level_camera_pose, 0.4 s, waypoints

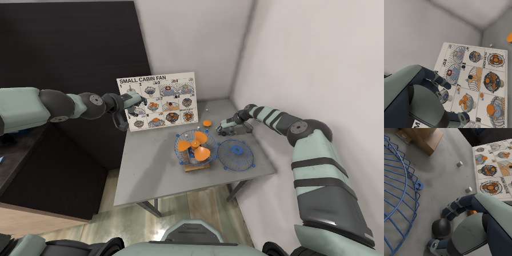R 190 588 476, 0 100 0, -99 0 16, 44, tips 12 11 104, 20 68 105, 5 68 105, -8 34 56. L -214 348 414, 0 91 41, -52 35 -78, 31, tips 13 -9 104, 13 -69 105, 5 -37 62, -8 -34 56. Base. Camera 600, 0 75 66, 100 0 0
R548647369500600500401500516044t500500500i500500500m500500500r500500500 L447587353500591541448535422031t500500500i500500500m500500500r500500500 B500500500

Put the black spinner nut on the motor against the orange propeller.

R548647369500600500401500516041t500503500i500498500m500498500r500499499 L447587354500591541448535422031t499501500
